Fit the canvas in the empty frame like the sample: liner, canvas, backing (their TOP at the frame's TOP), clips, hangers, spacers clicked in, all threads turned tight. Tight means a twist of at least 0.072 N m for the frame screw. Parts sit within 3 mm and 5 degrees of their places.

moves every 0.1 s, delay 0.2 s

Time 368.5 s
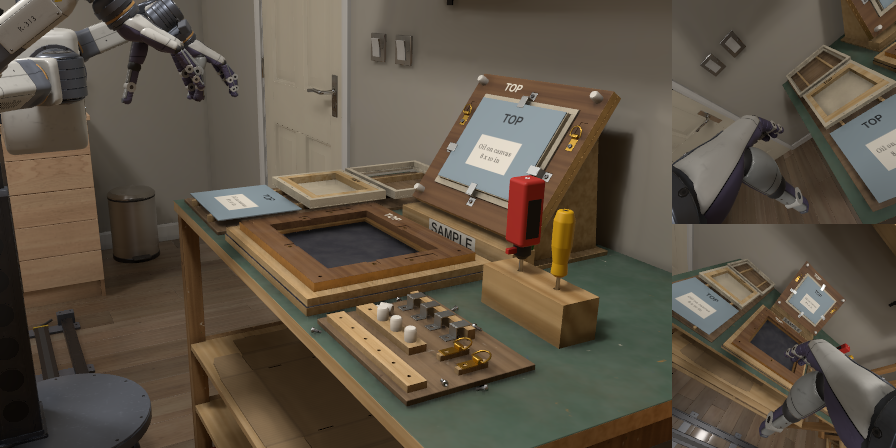C518 R425539555500600500589500545096t515488623i521606624m504606625r487607622l472604602e338537540 L420557705500600500411500455096t515512623i521394624m504394625r487393622l472396602e369511772

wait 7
Li501500500r500508501l500501501
Li502500500m501500500r500538496l502520507
Lm502500500r502563471l505552498
Lr502553451l507562471
Li501500500r502525452l505540452
Ll502513464
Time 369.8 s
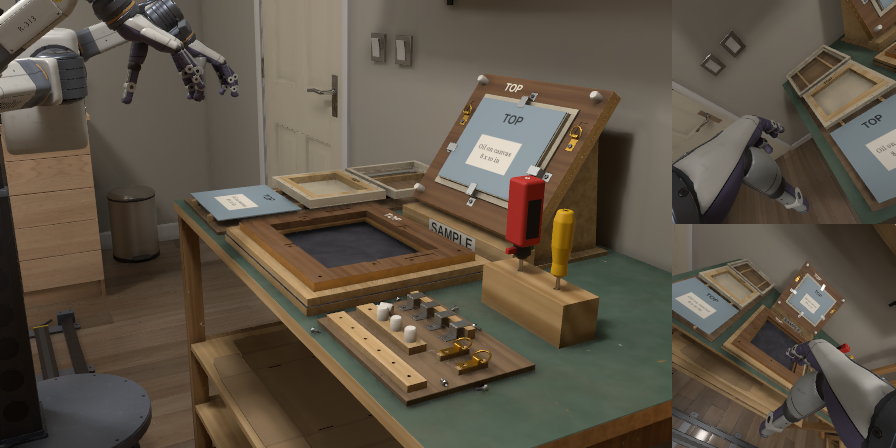C518 R425539555500600500589500545096t515488623i521606624m504606625r487607622l472604602e338537540 L420557705500600500411500455096t515512623i523395624m505394625r487435615l474421609e369511772

Lr501500491l500500483
hold
Lr500500499l500499497
Ri501500500r500492501l500499501
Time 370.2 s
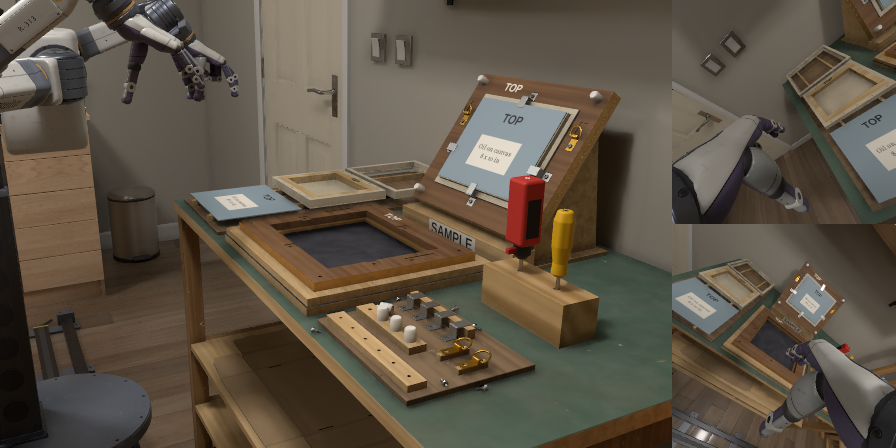C518 R425539555500600500589500545096t515488623i521606624m504606625r487607622l472604602e338537540 L420557705500600500411500455096t515512623i524395624m506394625r490460567l478462563e369511772

Ri502500500m501500500r500462496l502480507
Rm502500500r502437471l505448498
Rm502500500r502448450l507438471
Ri501500500r502475452l505460452
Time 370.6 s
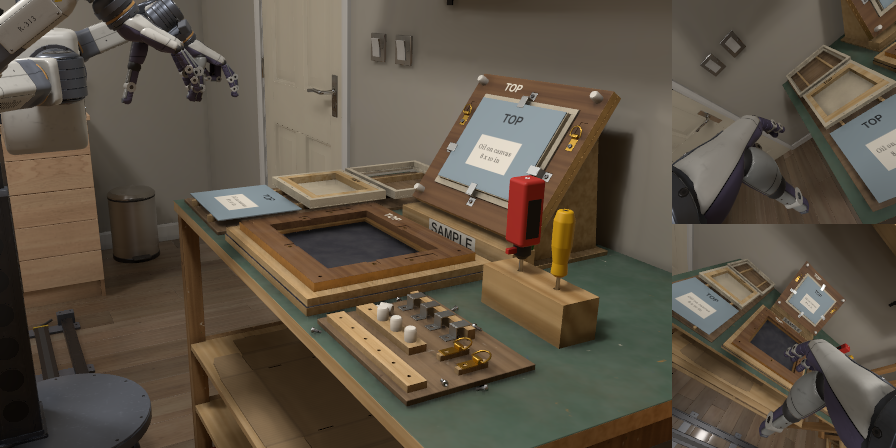C518 R425539555500600500589500545096t515488623i523605624m505606625r487580621l473591608e338537540 L420557705500600500411500455096t515512623i524395624m506394625r490460567l478461560e369511772

Rr501496474l502487463
Rl500501485
Rl501500497
Rr500500498l501500498 B500497500
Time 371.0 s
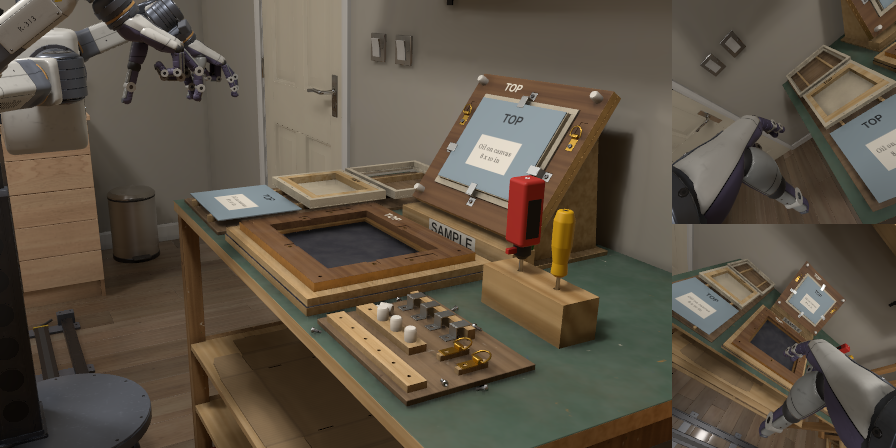C518 R425539555500600500589500545096t515488623i524605624m506606625r490540568l479538563e338537540 L420557705500600500411500455096t515512623i524395624m506394625r490460567l478461560e369511772

B500489500
B500477500
Rl500500499 B500464499
B499453499
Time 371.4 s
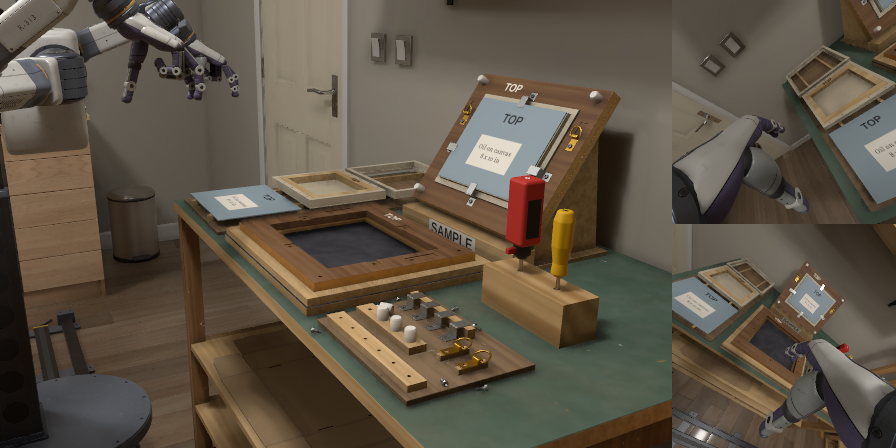C518 R426538553500600500589500545096t515488623i524605624m506606625r490540566l479538561e339537539 L421557703500600500411500455096t515512623i524395624m506394625r490460567l478461560e370511770

Rl500501499 B499444499
B500439499
B500434499
B499433499
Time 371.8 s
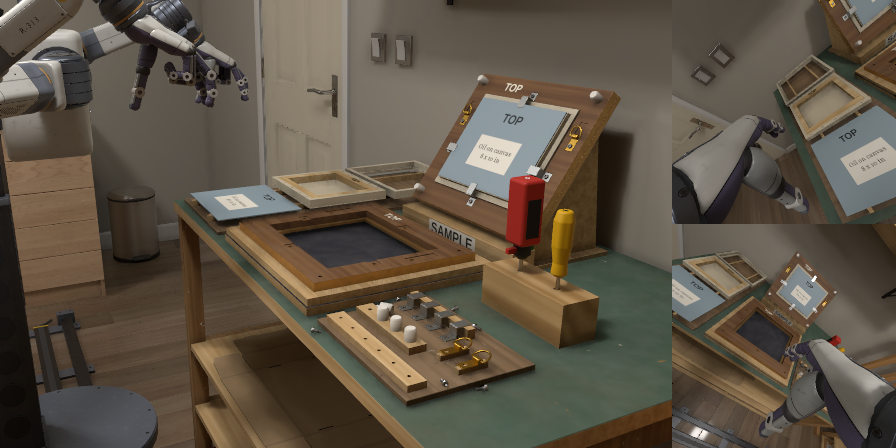C518 R435539533500600500589500545096t515488623i524605624m506606625r490540566l479539560e346537522 L431557683500600500411500455096t515512623i524395624m506394625r490460567l478461560e378511754

B500434499
B500438499
B499444500
B500452500
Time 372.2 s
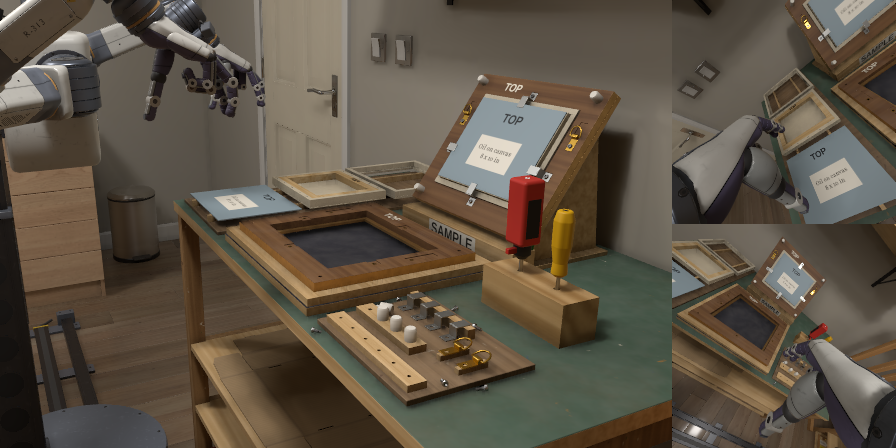C518 R447539508500600500589500545096t515488623i524605624m506606625r490540566l479539560e359537497 L443557658500600500411500455096t515512623i524395624m506394625r490460567l478461560e391511729

B501463499
B500474499
B499487500
hold
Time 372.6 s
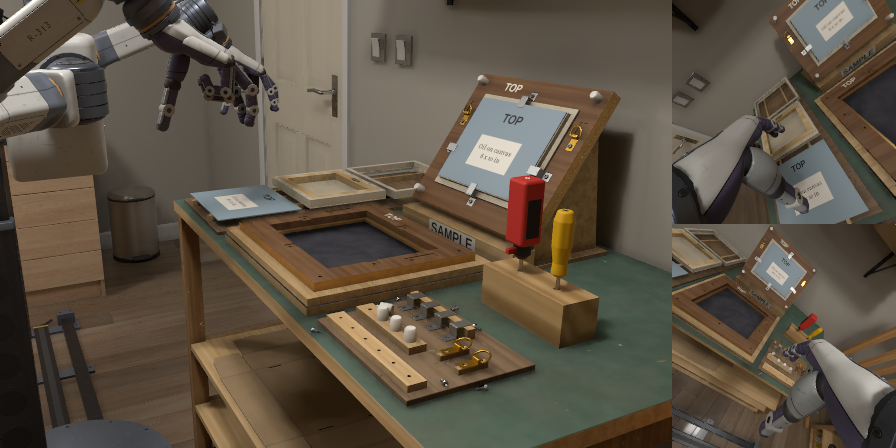C518 R455539492500600500590500545096t515488623i524605624m506606625r490540566l479539560e368537478 L451557642500600500411500455096t515512623i524395624m506394625r490460567l478461560e401511710

hold
hold
hold
hold
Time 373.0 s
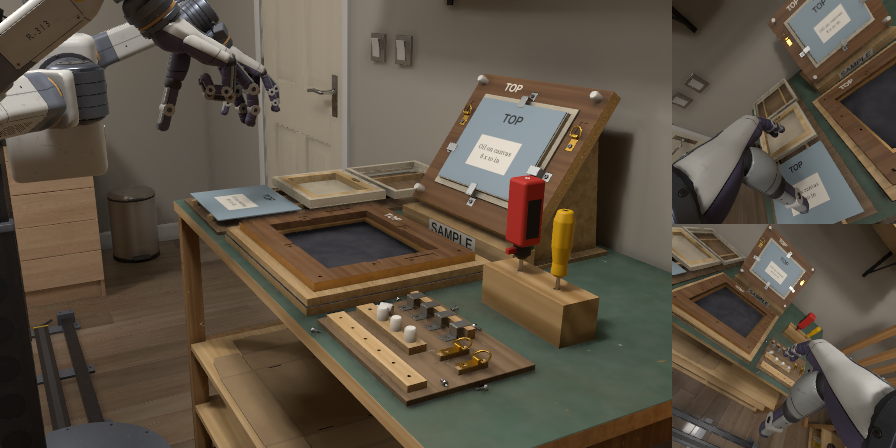C518 R455539490500600500590500545096t515488623i524605624m506606625r490540566l479539560e369537475 L452557640500600500411500455096t515512623i524395624m506394625r490460567l478461560e402511707

hold
hold
hold
hold
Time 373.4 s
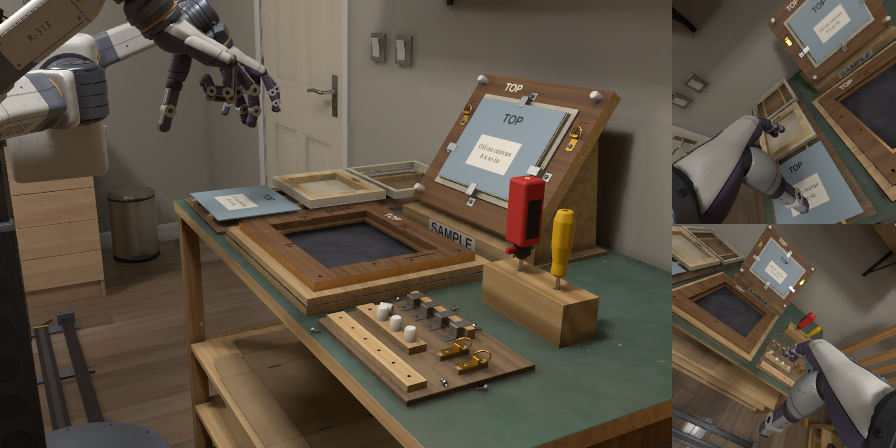C518 R456539489500600500590500545096t515488623i524605624m506606625r490540566l479539560e369537475 L453557639500600500411500455096t515512623i524395624m506394625r490460567l478461560e402511707

hold
R500499499 L500499499
R500494500e500494500 L500494500e500494500
R500486501e500486500 L500486500e500486500
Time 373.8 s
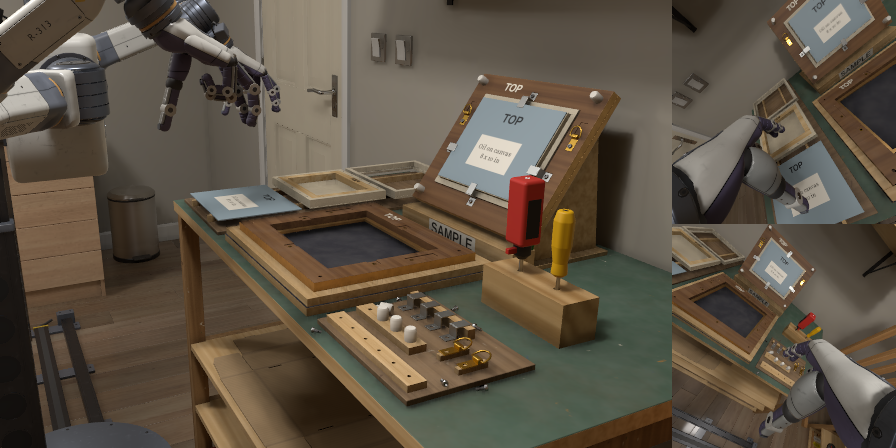C518 R456539489500600500590500545096t515488623i524605624m506606625r490540566l479539560e369537475 L453557639500600500411500455096t515512623i524395624m506394625r490460567l478461560e402511707

R500482501e499481500 L500481501e500481500
R500483500e499482500 L499483500e500482500
R500490499e499489500 L500490500e500489500
hold
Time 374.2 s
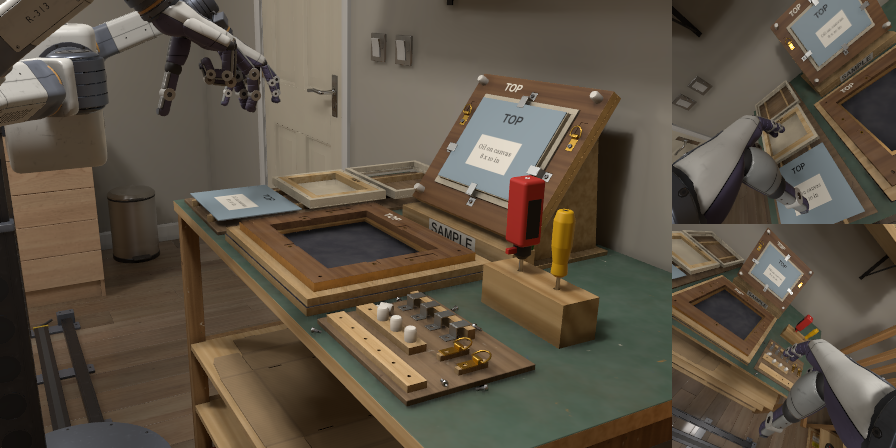C518 R456533490500600500590500545096t515488623i524605624m506606625r490540566l479539560e369532475 L453551639500600500411500455096t515512623i524395624m506394625r490460567l478461560e402506707

hold
hold
hold
R500500502t500501500i500499500m500499500 L499500502t500499500i500501500m500501500
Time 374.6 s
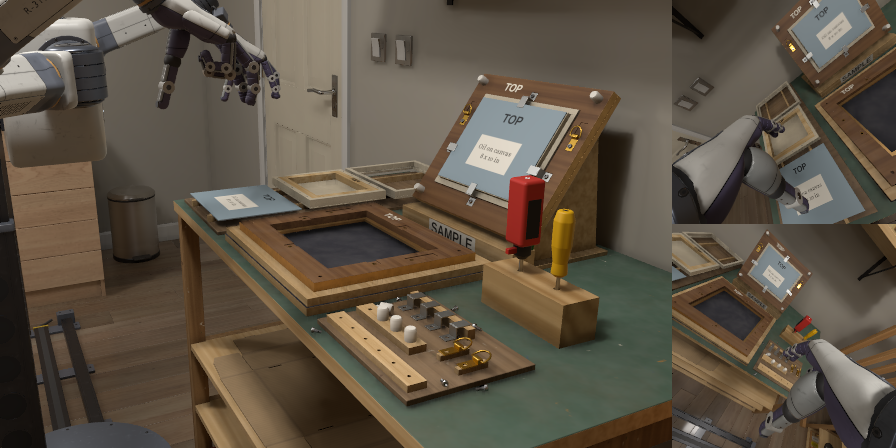C518 R456532489500600500590500545096t515488623i524605624m506606625r490540566l479539560e369529475 L453550639500600500411500455096t515512623i524395624m506394625r490460567l478461560e402504707

R501502512t500512501i500485501m500488500 L500504512t500488501i500515501m500512500
R504506526i500485501 L501509526499500499500i500515501
R506509541501500500500t500514501i500487500m500488500 L502514542497500499500t500486501i500513500m500512500
R507511552t500511500i500489500m500488500 L502517553497501499500t500488500i500511500m500512500
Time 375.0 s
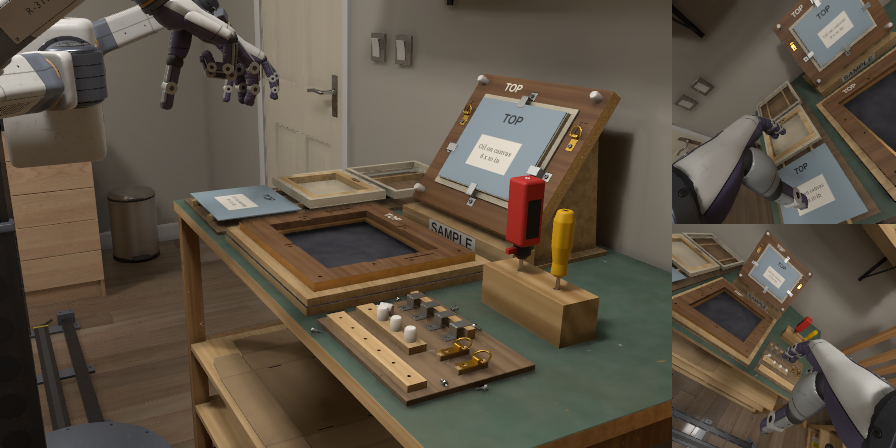C518 R456532492500600500590500544087t515495624i524596626m506599625r490540566l479539560e369529475 L453551642500600500411500455088t515505624i524404626m506401625r490460567l478461560e401504708

R508512556501500501500t500512500i500488500m500488500 L502519557497501499500t500488500i500512500m500512500
R508512555t500513500i500488500m500488500 L502519555497500498500t500487500i500512500m500512500
R509513554t500512500i500488500m500488500 L504519554498500498500t500488500i500512500m500512500
R508513554502500500500t500510500i500488500m500488500e526495497 L507519552498501499500t500490500i500512500m500512500
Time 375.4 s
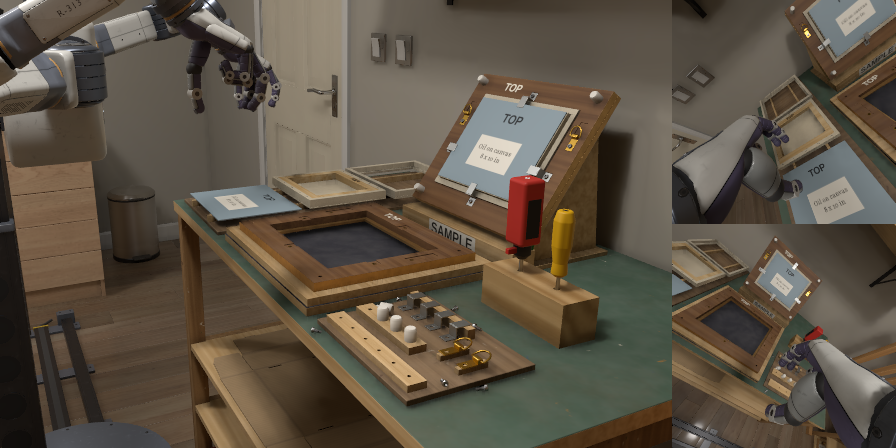C518 R459537514499600501590500544057t515510624i524580625m506584625r490540566l479539560e371528475 L453558664502600495410500456057t515490624i524420625m506416625r490460567l478461560e388512724

R508513554t500509500i500493500m500488500e532496497 L512520549498500499500t500491500i500507500m500512500
R509512554502500500500t500509500i500494500m500495500 L516522545498500499500t500491500i500506500m500505500
R509513555t500503500m500495500 L522524540t500497500m500505500
R509513555501501501500t500504500m500496500 L528524537499500499500t500496500m501504500
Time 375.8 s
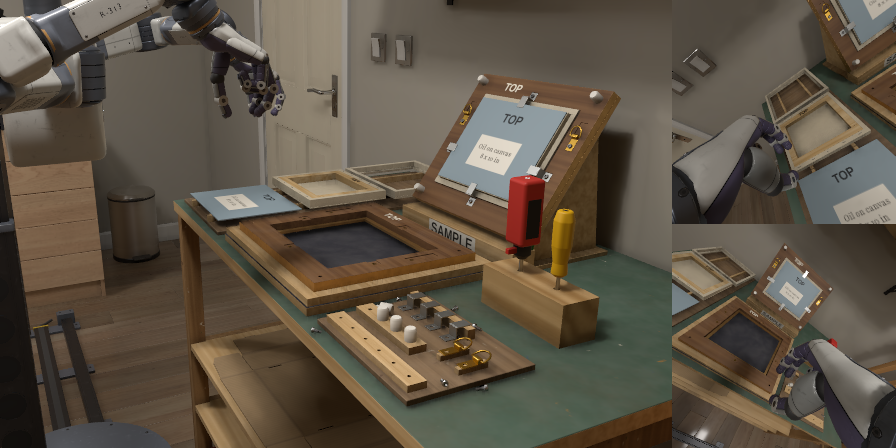C518 R462542534499600502590500544033t515521625i524568626m506571626r490540566l479539560e382525474 L456565683503600493410500456033t515478625i524432626m506429626r490460567l478461560e374520735

R509513554501501501500t500505499i500497499m500497499 L534525533t500496499i500503499m500503499r500500499
R509513555t501518495i499491498m500492497r500501498l500500498 L538526529t501483496i499508498m500508497r500500497l501500498
R509513554502500500500t500505499i500497499m500497499r500501500l500500499 L542527525t500495499i500502499m500503499r500500499l501500500
R509513555t501510497i499495499m500494498r500500498l500500498 L546528523t501490497i499504499m500505499r500499498l501500498
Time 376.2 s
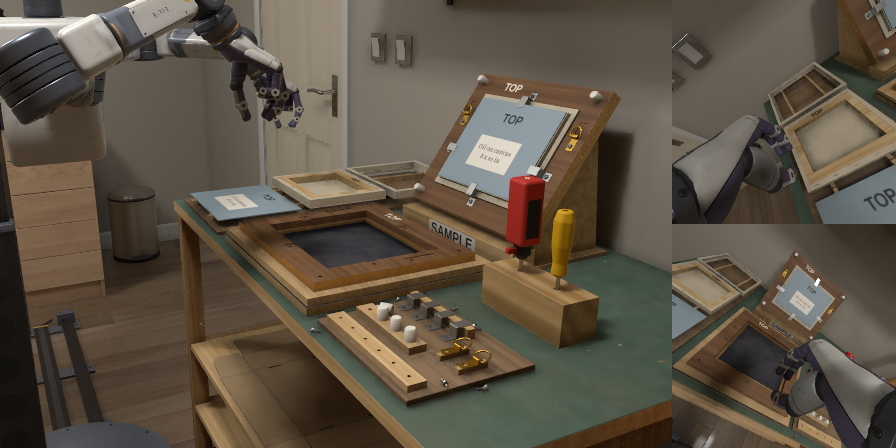C518 R466548560498600503590501544020t515529624i524563625m506565625r490540566l479539560e405523476 L469577700504600491410500457020t515471624i524436625m506435625r490460566l478461560e372527737

R509513555t499492502i501506501m500504501r500500501l500500501 L547528522t499508502i501495501m500496502r500500501l500500501
R509513555501500501500 L547528521
R508513555m500505502r500500502e558519549 L547528522
R507512555501500500500t500496501 L545527521r500500501
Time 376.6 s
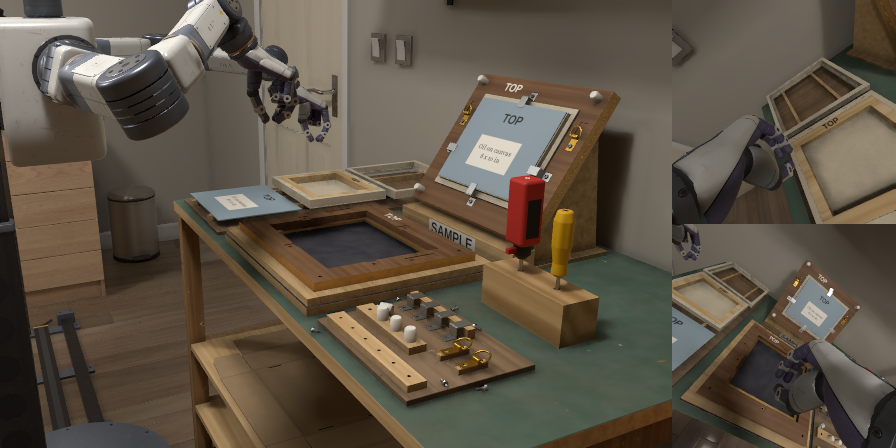C518 R469553583498600505590500544011t515535623i523562625m506562624r490540565l478539559e435531488 L488588710504600491410499457013t515466623i523438625m506438625r490460565l479461559e382533731

R508512555501501500500 L540523518
R508513555502500500500 L535520515500500499500
R508513555502500500500 L526514510
R508513554 L518509506
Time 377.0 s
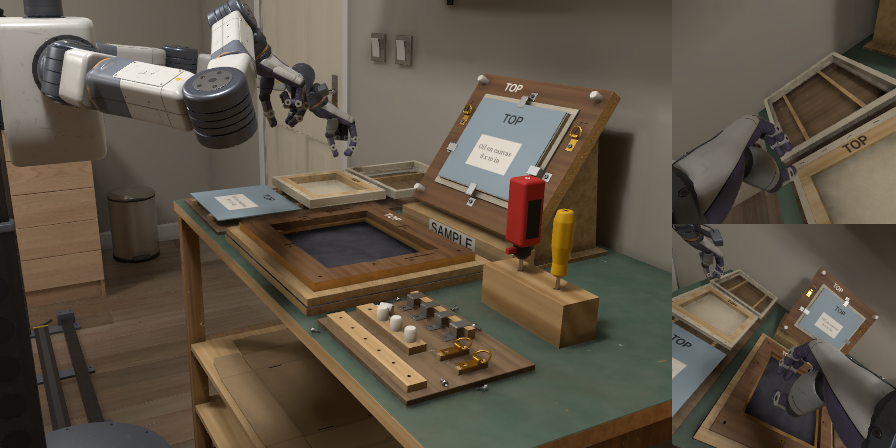C518 R473558606496600507590501543021t515529624i524565625m506565625r490540566l478539559e457538511 L505599720504600491410499457021t515471624i524435625m506435625r490460566l478461560e397540719

R509513553501500500500 L509504502
R512514550501500500500 L503501500
R516516547e509508542
R520518543501500500500e506506535
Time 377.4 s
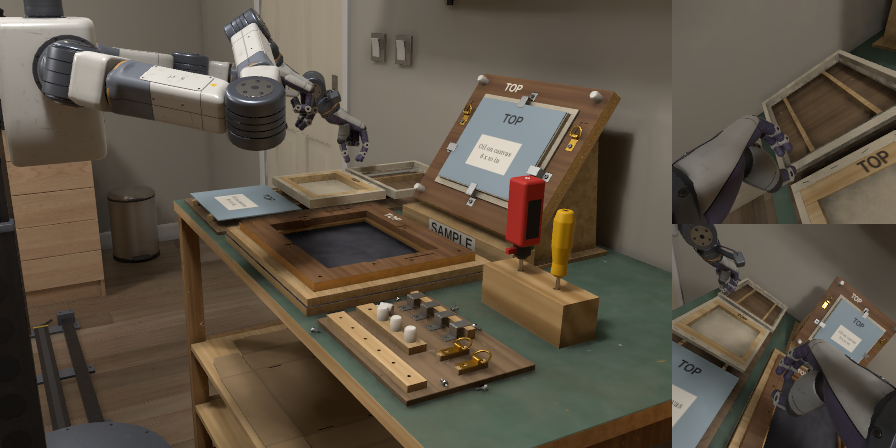C518 R477564629496600508590500543021t515529624i524565625m506565625r490540566l478539559e467544534 L511603722504599491410500457021t515471624i524435625m506435625r490460566l478461560e405544708

R526520539e504505530
R530522535e502507527
R535523530
R539525527
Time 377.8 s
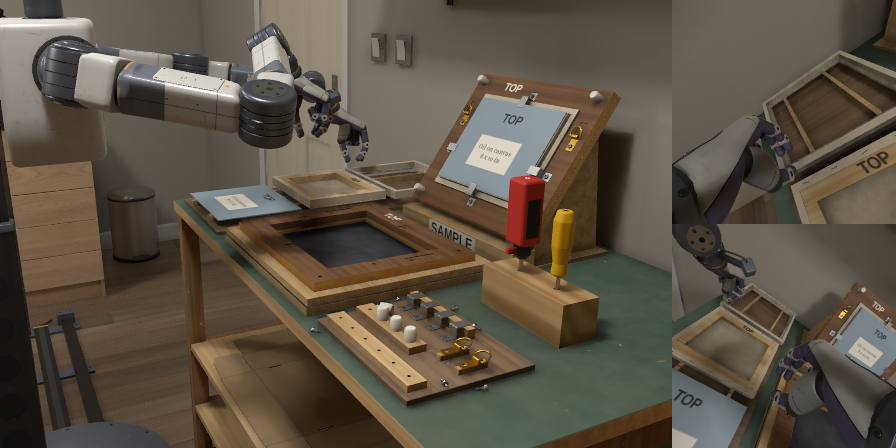C518 R484571645495600509590501543021t515529624i524565625m506565625r490540566l478539559e470547550 L511603722504599491410500457021t515471624i524435625m506435625r490460566l478461560e405544708

R542527524
R544528522
R546527521
R547528521
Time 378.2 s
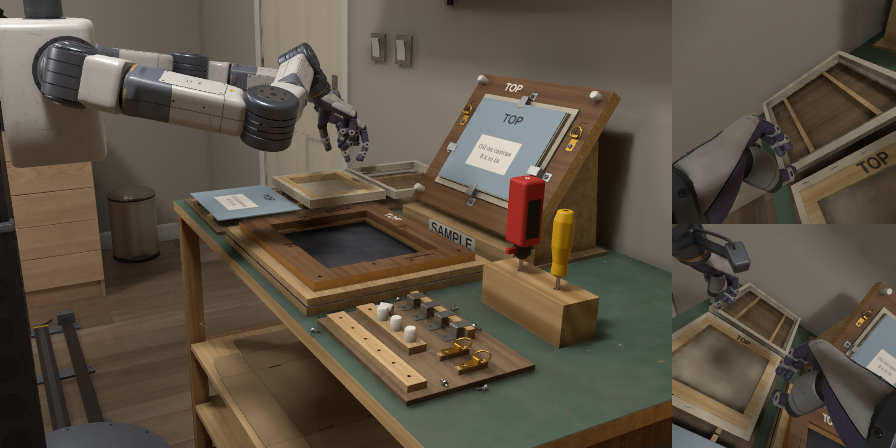C518 R501583659495600508590501543021t515529624i524565625m506565625r490540566l478539559e470550561 L511603722504599491410500457021t515471624i524435625m506435625r490460566l478461560e405544708

R547528521e494502534
R545527520e492500539
R540523518e490497540
R534520515
